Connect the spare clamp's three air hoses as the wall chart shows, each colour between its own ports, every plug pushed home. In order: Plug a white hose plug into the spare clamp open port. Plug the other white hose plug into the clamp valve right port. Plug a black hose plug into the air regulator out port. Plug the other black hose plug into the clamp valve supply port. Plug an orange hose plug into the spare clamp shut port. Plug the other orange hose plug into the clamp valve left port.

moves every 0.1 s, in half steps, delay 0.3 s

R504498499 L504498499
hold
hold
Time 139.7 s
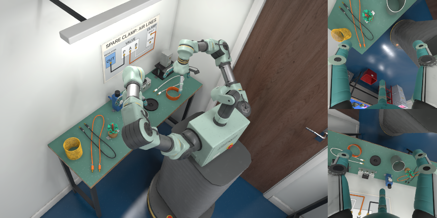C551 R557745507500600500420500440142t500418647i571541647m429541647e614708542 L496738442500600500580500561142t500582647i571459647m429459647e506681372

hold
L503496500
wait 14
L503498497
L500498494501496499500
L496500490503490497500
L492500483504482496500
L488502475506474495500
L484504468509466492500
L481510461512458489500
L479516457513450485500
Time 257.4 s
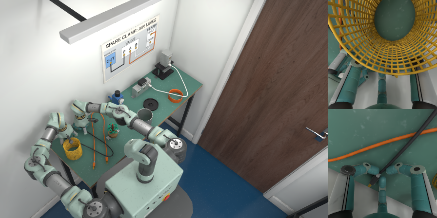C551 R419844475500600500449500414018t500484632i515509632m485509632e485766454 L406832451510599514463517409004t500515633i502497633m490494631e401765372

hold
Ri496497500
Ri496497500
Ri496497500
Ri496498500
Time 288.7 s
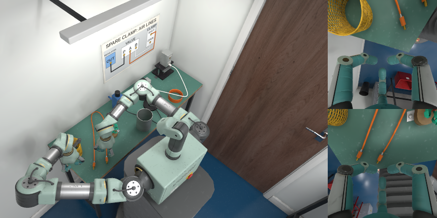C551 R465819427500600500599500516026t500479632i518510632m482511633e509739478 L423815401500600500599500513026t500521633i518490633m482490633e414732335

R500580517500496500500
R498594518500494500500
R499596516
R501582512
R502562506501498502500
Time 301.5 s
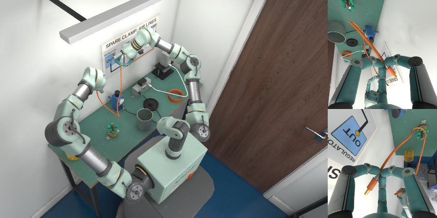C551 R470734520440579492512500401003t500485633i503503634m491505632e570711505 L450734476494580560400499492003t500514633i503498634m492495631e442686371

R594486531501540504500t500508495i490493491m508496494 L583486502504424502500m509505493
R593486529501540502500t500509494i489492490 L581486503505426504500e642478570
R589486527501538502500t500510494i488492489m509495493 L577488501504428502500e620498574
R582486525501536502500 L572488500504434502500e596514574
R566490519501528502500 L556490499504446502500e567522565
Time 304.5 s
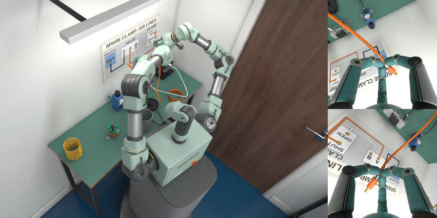C551 R528728562445577532449500414002t500486633i503503633m491505632e619711518 L497728508444576532449499414003t500514634i504498634m492495632e500673421

B524454470
B520463475
B515473482
B509485490
hold
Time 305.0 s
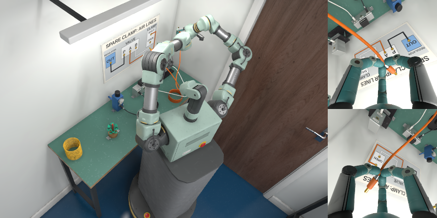C551 R560728589448576538440499420002t500486633i503503633m491505632e647711538 L523728540448576539439499420003t500514634i504498634m492495632e516672455

hold
hold
hold
hold
hold
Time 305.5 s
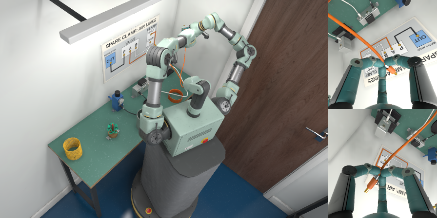C551 R568727595450576541437500422002t500486633i503503633m491505632e655711542 L530727547450576541437500423003t500514634i504498634m492495632e521672464

hold
hold
hold
R498496493 L498498493
hold
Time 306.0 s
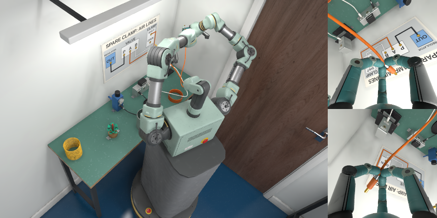C551 R570728597450577540437499422002t500486633i503503633m491505632e655711542 L531728549449576540437499423003t500514634i504498634m492495632e522673465

L503500500
hold
hold
hold
L497496495
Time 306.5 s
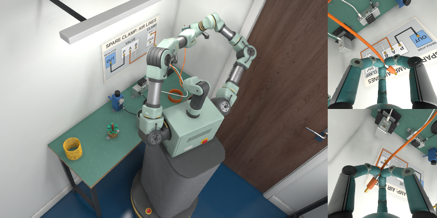C551 R569728597450577540437500422002t500486633i503503633m491505632e655711542 L531728548450576541437499423003t500514634i504498634m492495632e522673465

hold
hold
hold
R500508500498500499500 L498512499e490512518
R500522503497500497500 L498530499498500499500e478520529
R499548507495498493500 L496560502497502497500
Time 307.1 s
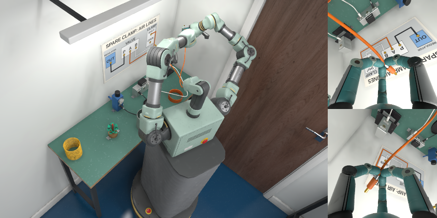C551 R569728596450577540437500422002t500486633i503503633m491505632e655711542 L530728548450576541437499423003t500514634i504498634m492495632e522672465

R501570511493498489500 L493586505495502496500
R503590515492498485500 L494610508495502493500
R504600517490498484500 L495624509495502493500e459560567
R503596515489498485500 L495618509495502493500e426592587
R501586514490498487500 L495606506495502493500e413614594
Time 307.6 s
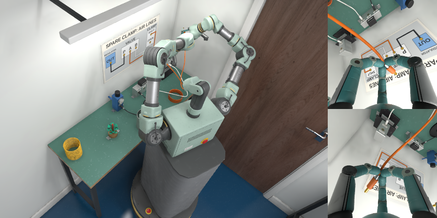C551 R569733598451578539437500422002t500486633i503503633m491505632e655714544 L530734549450577540436499423003t500514634i504498634m492495632e517676470

R500580513492498488500 L492598506495502493500e417622587
R501586514492496485500 L492606506495502493500e431630578
R504594514489496483500 L494620508494504495500e445638571
R504596514484496476500 L495632509494504495500e454642563
R501592514479496469500 L495636509494504492500e462638551
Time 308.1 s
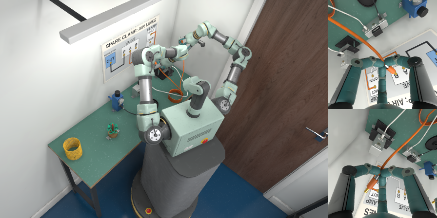C551 R570755602460586531439500421002t500486633i503503633m491505632e653719547 L529761551455581537435499424003t500514634i504498634m492495632e503693486

R497582513473494461500 L494636510490506487500
R497576510468492454500 L491636508484506481500
R496570507466492450500 L491636508480510478500
R496566507466492450500 L492636506477512475500
R496564507469492456500 L494632508475512474500
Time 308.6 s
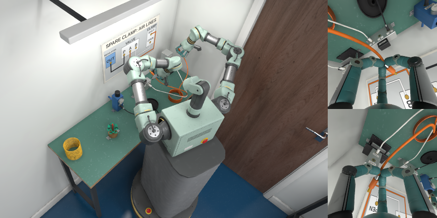C551 R571775605476595519442501419003t500486633i503503633m491505632e642722553 L528788554461585534433499426003t500514634i504498634m492495632e493721498

R498562506473492461500t500508495i489492491m508495494 L495626506477510475500
R499560504482494472500t500506497i492494494m505497497 L496612505483508480500
R500556503487496481500t500505497i493495495m504498497 L497598503489506485500
R502546501 L499574502494504492500
R503536500498500496500i493494494 L498554499
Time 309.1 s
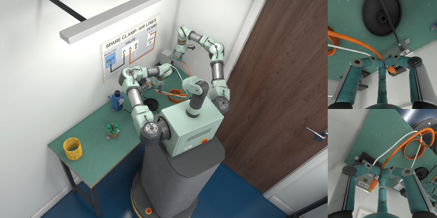C551 R572791607509599495447500415003t500486633i503503634m491505632e614725557 L527818556478595521427499431003t500514634i504498634m492495632e487745500

R501524498 L498530499
L498516499
R498504496
L500500497501500498500
R500498494
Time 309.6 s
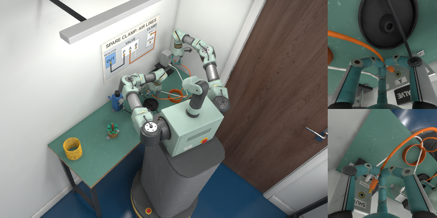C551 R572800608518598489448500414003t500486633i503503634m491505632e605732558 L527833557485598516426500433003t500514634i504498634m492495632e487758500

hold
hold
hold
hold
L498498496
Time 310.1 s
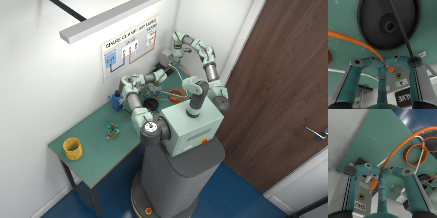C551 R572802609518598489448500414003t500486633i503503634m491505632e604733559 L527835557486598517426501433003t500514634i504498634m492495632e486759499

hold
hold
L498496496
hold
hold
hold
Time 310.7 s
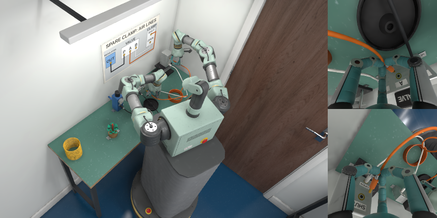C551 R572802609518598489448500414003t500486633i503503634m491505632e604733559 L527835557486598517426501433003t500514634i504498634m492495632e486759499

hold
hold
hold
R500500494503504503500
R498502496506512508500
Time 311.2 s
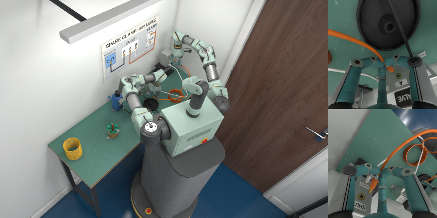C551 R572802609518598489448500414003t500486633i503503634m491505632e604733559 L527835557486598516426501433003t500514634i504498634m492495632e486759499

R495506496513520516500
R495508496518528523500
R494508495518528523500
R494506495514526520500
R493502496510516513500
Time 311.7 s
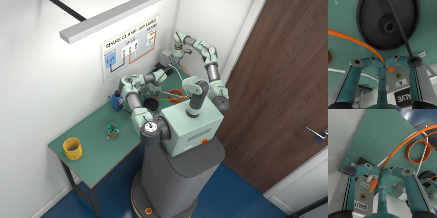C551 R571803609512599493442501418003t500486633i503503634m491505632e608733559 L527835557486598516426501433003t500514634i504498634m492495632e486759499

R495500496
hold
hold
Ri492494494
Rm505497497
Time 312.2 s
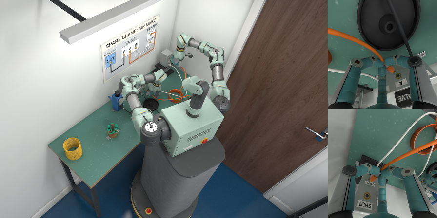C551 R570804609500600500431500427003t500486633i503503634m491505632e619733559 L527835557486598517426501433003t500514634i504498634m492495632e486759499

Rt500506496i492494493m505497496
Rm506497496
Ri491493493
R498494496
R498492496502500501500t500507496 L498498499502500501500
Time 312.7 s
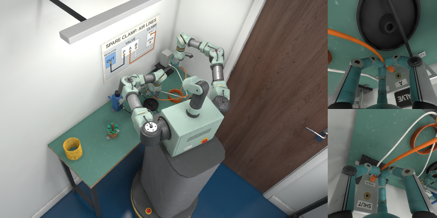C551 R570804609500600500431500427003t500486633i503503634m491505632e620733559 L527835557486598516426501433003t500514634i504498634m492495632e486759499

R498488496i491493492m507497495 L498496499
R498484496503500503500 L497496500503498503500
R498482496503500503500i490493492
R498480496505500504500i490493491 L497496500503496503500
R498480496t500508495m508496494 L496496502
R497480497505500504500 L496496502502498504500
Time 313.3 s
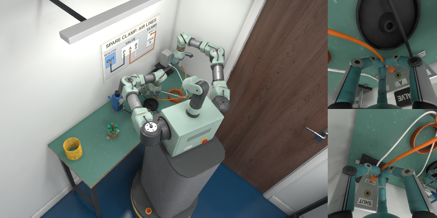C551 R569803609499600501431500427003t500486633i503503634m491505632e620733559 L526835557485597517426501433003t500514634i504498634m492495632e486758499

R495480496503498503500i489492491 L494496500502498504500
R495480496503498503500 L494496500505498504500
R494482498503498503500 L493496502
R493484499i489492490m509496494 L492496504503498503500
R490488502 L489496507
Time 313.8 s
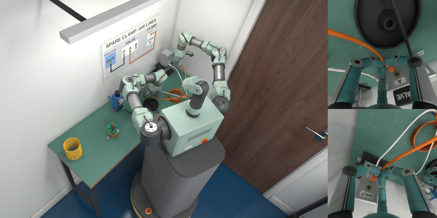C551 R569799609497600503432500427003t500486633i503503634m491505632e622731559 L526834558482597518427500431003t500514634i504498634m492495632e487758500

R488490505502500501500t500509494m509495493 L487496510
R488496508i488491489 L485496511
R489500507 L487496510
R493506505m510495493 L489496507
R496510502i487491489
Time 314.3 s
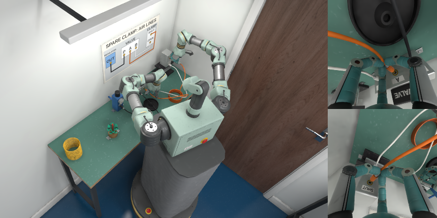C551 R567797610495600505432500426003t500486633i503503634m491504632e621730559 L524834560481596519428500431003t500514634i504498634m492495632e487758500

R499512502m510495492 L494496500
R499512502t500510494 Lt500494496i491506493m505503497
R497508500i487491488 Lt500493495i490506492m506504496
Lt500492495i489507491m507504495
Lt500491494i487507490m508505494
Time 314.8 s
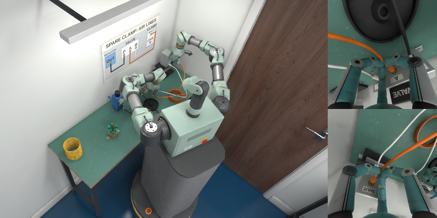C551 R566799612495600505432500427002t500486633i503503634m491504632e619732559 L522834561481596519428500431003t500514634i504498634m492495632e487758500

Rm511495492 L496498499i486508488m508505493
Lt500490493m509506493
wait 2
R497498500505498507500 L493498502503498503500
R493498502511498512500 L490498505506498505500
R489498507520496522500 L487498510511498509500
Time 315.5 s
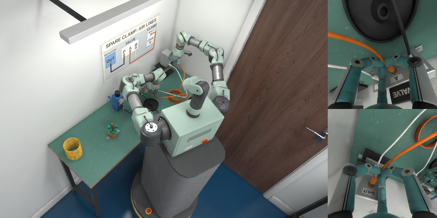C551 R566800612495600505432500427002t500486633i503503634m491504633e619733559 L522834561481596519428500431002t500513633i503498634m492495632e487758500

R484496510528494529500 L481498513515498513500
R478494513530492533500 L473498519515498513500
R474494515527494530500 L472498521512498510500
R472490518519496521500 L468494523509498508500
R468492520512496513500t500507496i490493492m507497495 L467494524
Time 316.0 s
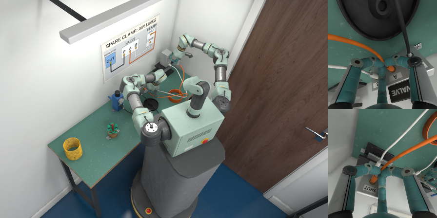C551 R565801613485598514433500425002t500486633i503503634m491504633e626734559 L521834562477594523429500430002t500513633i504498634m492495632e487758500

R466492521t500505497i492494494m505498497 L464494524
R466492521t500506496m505497496 L464494524
Rt500507496i490493493
Rt500508495i487493490m505496495 L465494523
Rt500509495i487492490m505496496
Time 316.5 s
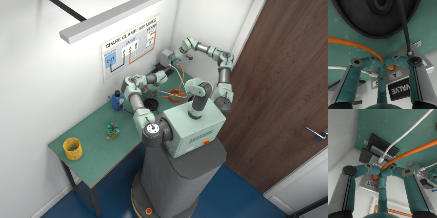C551 R562800616471592525435500424003t500486634i504503635m492505632e633738558 L520834563473592528429500430002t500513633i504498634m493495632e488758500

Ri486492489m506495495
Rt500510494i485491488m507495494
hold
Rt500511493i484490486m508494493
hold
R479498509502498501500
R477496509505498504500 L464494524506500505500
R474496512508498506500 L461494525511500509500
R468498513512496510500 L458492525512500513500
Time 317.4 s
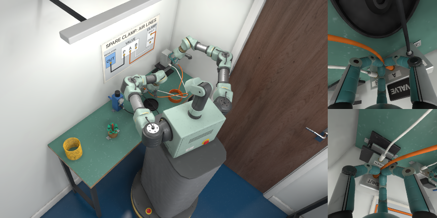C551 R562800616471592525435500424003t500485634i505503636m493505631e632738559 L520834563473592527429500430003t500513633i506498634m495494631e488758500

R466498513511496512500 L457494524514498512500
R463500513509496511500 L455496525512498510500
R464502514508496506500 L457498526509498508500
R464504514 L458500528
R467506517 L464502527505500504500
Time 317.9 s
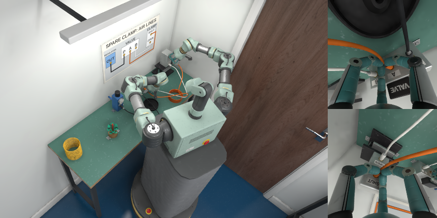C551 R561800616466589529434500425003t500485633i505503635m493505631e635739558 L520834563468589532429500430002t500513633i506498634m495494631e488758500

R469504518503494503500 L468500528
R469502521 L468498528
R469500521 L468496528
L468494528
L467494527
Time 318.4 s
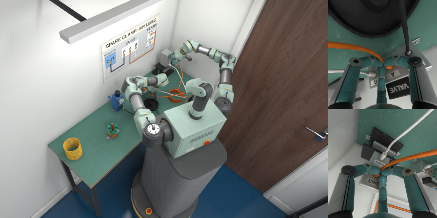C551 R561800616465588531434500425003t500485633i505503635m493505631e636740558 L519834564466588534429500430003t500513633i506498634m495494631e488759500

R467500517 L465494526
R466500516 L464494524
hold
hold
hold
hold
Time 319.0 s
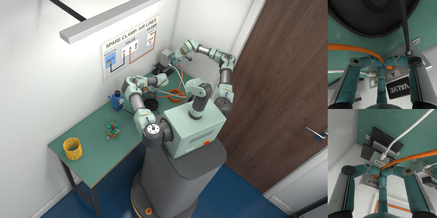C551 R561800616464588531434499425003t500485633i505503635m494505631e636741558 L519834564466588534429500430003t500513633i506498634m495494631e489759500

R469500515 L467494524
R471498512 L469496521
R478498510 L475496518
R485498506i484491488 L480496514
R490498502t500508496i490494491m504496496 L484496510t500493496i489505492m502504496
R496498499t500503498i501500495m498500499 L488498508t500499498i500499497m496500499
R496498499t500499500i508505498m493503502e508494496 L489498507t500503500i507495499m491498501
R495496496t500498500i509505498m493503502 Li508495500
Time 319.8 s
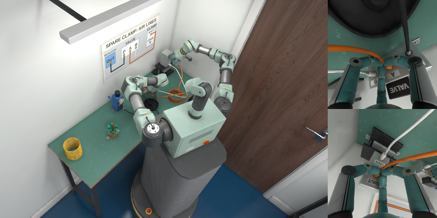C551 R561800616464588531434500424003t500485633i505503635m493505631e637740558 L519834564466587534429500430003t500513633i506498634m495494631e489758500

R495494496i510504500m492503503 L489494504t500503502i507495501m490498504
R497492497t500497501m492502502 L490490502t500505502i505497500m491499503
R500480494t500497502i503501501 L493480499t500506503i502499500m493499502
R506466490t500497502i500500501m494502502 L500464494t500506503m499499500
R514446480t500499500 L506444487t500505503
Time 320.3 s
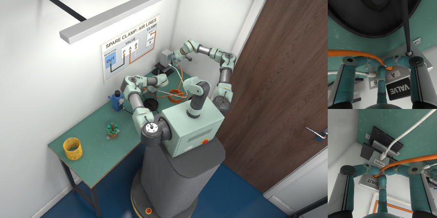C551 R561800616463588531436500423014t500484632i513508632m488508632e639739557 L519835564465587535429500429014t500514631i514492633m487492632e489758501

R523432470t500497500i502502500m493503502 L518426476t500504501i502498500m497499500
R530422455t500498499m497501500 L527408465t500501499
R535422443m500500499 L531394461i502499500m498499500
R532434441 L530384455
R524450447 L526382454
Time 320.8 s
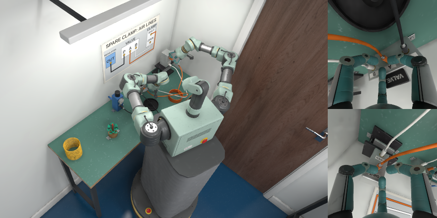C551 R562795615463588531436500423022t500481633i516509633m483510633e643736556 L519829564465587535429500429022t500521634i516491633m484491633e488752501

R514470462m501500500 L520392457
R505482478 L516412466
L509440476
L506464487
L502482491
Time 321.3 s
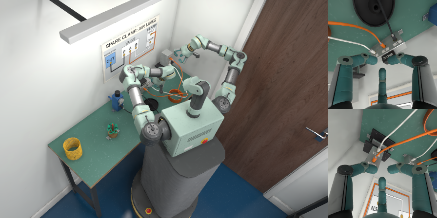C551 R570781604463587531436500423026t500479632i518511633m481510632e653730551 L526805555465587536429500430026t500521633i518490633m482490633e487735499

hold
hold
hold
hold
hold
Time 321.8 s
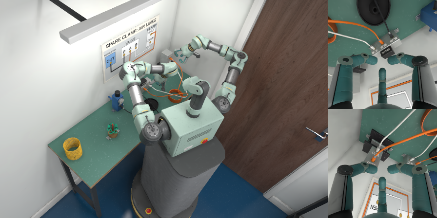C551 R570780603463588531436500423026t500479632i518511633m482510633e653730550 L527797552465587535429500430026t500521633i518490633m482490633e488729498

hold
hold
hold
hold
hold
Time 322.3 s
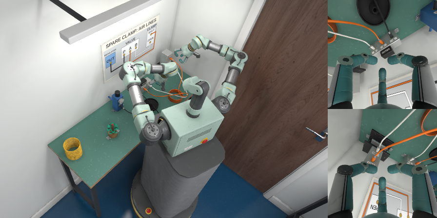C551 R570780603463588531436500423026t500479632i518511633m482510633e653730550 L527797552465587535429500429026t500521633i518490633m482490633e488729498

hold
hold
hold
hold
hold
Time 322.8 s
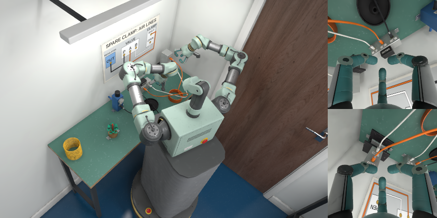C551 R570780603463588531436500423026t500479632i518511633m482510633e653730550 L527797552465587535429500429026t500521633i518490633m482490633e488729498

done
